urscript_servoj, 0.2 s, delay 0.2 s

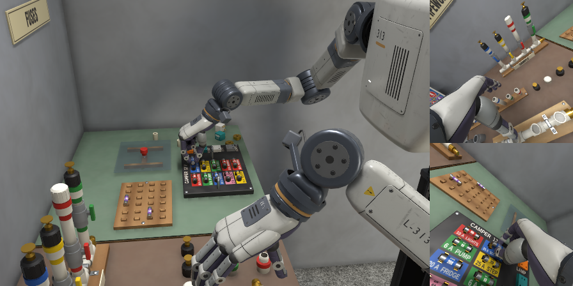R joints 3 46 -15 110 29 -64 28, 504 -329 46, 0 0 -100, 100 -1 0, 0, tips 16 38 124, 16 58 125, 7 45 63, -10 43 56, -22 42 51. L joints 16 53 -11 130 41 -89 37, 471 298 203, 0 1 -100, -100 0 0, 96, tips 15 12 123, 21 -106 124, 4 -106 125, -13 -107 122, -28 -104 102. Torso joints 753. Base. Camera 557 707 629, -10 -88 -46, -99 11 0
servoj([0.0603, 0.7952, -0.2541, 1.9285, 0.5029, -1.1221, 0.4885]) # right
rq_move(255) # right
set_thumb([0.016, 0.038, 0.124]) # right
set_index([0.016, 0.058, 0.125]) # right
set_middle([0.007, 0.045, 0.063]) # right
set_ring([-0.010, 0.043, 0.056]) # right
set_little([-0.022, 0.042, 0.051]) # right
servoj([0.2711, 0.9314, -0.1973, 2.2754, 0.7170, -1.5493, 0.6506]) # left
rq_move(0) # left
set_thumb([0.015, 0.012, 0.123]) # left
set_index([0.021, -0.106, 0.124]) # left
set_middle([0.004, -0.106, 0.125]) # left
set_ring([-0.013, -0.107, 0.122]) # left
set_little([-0.028, -0.104, 0.102]) # left
set_torso([0.753])
set_base([0.000, 0.000, 0.0000])

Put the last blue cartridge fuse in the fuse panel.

servoj([0.0479, 0.7885, -0.2581, 1.9170, 0.4910, -1.1027, 0.4874]) # right
rq_move(254) # right
set_thumb([0.017, 0.049, 0.120]) # right
set_index([0.018, 0.048, 0.121]) # right
set_little([-0.022, 0.042, 0.050]) # right
set_base([0.000, 0.000, -0.0004])
